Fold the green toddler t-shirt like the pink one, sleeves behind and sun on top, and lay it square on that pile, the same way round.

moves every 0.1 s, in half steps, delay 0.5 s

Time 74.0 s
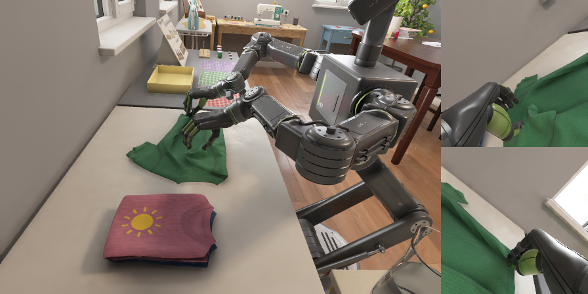C532 R481622500458591498409458496000t515539625i521551626m502547625r487547621l472549610e554564569 L491611424471596499596529504036t514479624i522428626m503429625r487430621l472427609e556569353

L429502506500500490500
L434508506500500490500
L438516507500500490500
L442520505500500493500
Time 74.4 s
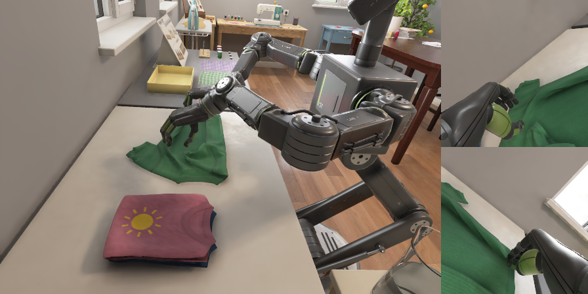C532 R481622500458591498409458496000t515539625i521551626m502547625r487547621l472549610e554564569 L476610426482598499598518504035t515478624i521429626m503429625r487429621l472426609e550567361

L448522504502498494500
L456520503501498496500
L463518503500500497500
L472514502500500497500
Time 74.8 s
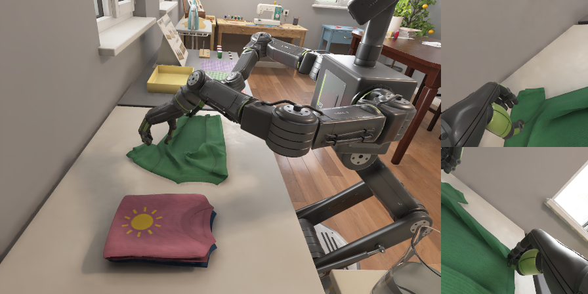C532 R481622500458591498409458496000t515539625i521551626m502547625r487547621l472549610e554564569 L462612427491600499600509504034t515478624i521429626m503429625r487429621l472426609e544568373

L484508501
hold
hold
hold
